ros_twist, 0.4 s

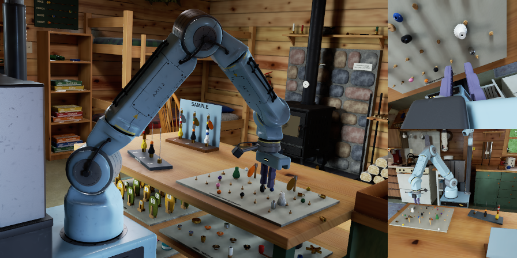R 489 -201 77, -1 0 -100, -26 -96 0, 21. Base. Camera -426 -871 432, 67 72 -19, 74 -67 6

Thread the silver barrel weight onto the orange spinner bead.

twist: {linear: {x: -0.011, y: -0.074, z: -0.039}, angular: {x: 0.00, y: 0.00, z: 0.00}}
gripper: {position: 0.021}
cmd_vel: {linear: {x: 0.000, y: 0.000}, angular: {z: 0.000}}
